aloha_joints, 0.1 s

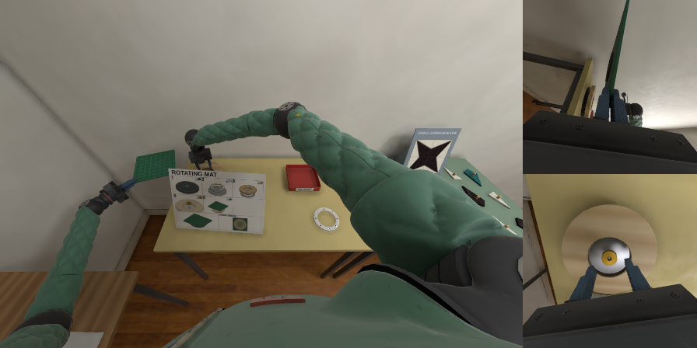R joints 80 4 -112 60 -88 66 54, 890 127 83, 0 0 -100, 7 -100 0, 52. L joints 19 34 -7 62 129 -59 -9, 881 490 87, 65 -76 0, 0 0 100, 5. Torso joints 856. Base. Head -14 48. Camera 144 -13 813, 64 -17 -75, -25 -97 1
[0.340, 0.593, -0.125, 1.090, 2.254, -1.038, -0.163, 0.04, 1.405, 0.065, -1.948, 1.049, -1.531, 1.149, 0.937, 0.47, 0.856, 0.000, 0.000, 0.000, -0.250, 0.838]

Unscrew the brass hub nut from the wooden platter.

[0.340, 0.588, -0.119, 1.084, 2.262, -1.045, -0.173, 0.00, 1.404, 0.063, -1.948, 1.045, -1.526, 1.150, 1.387, 0.47, 0.856, 0.000, 0.000, 0.000, -0.249, 0.838]
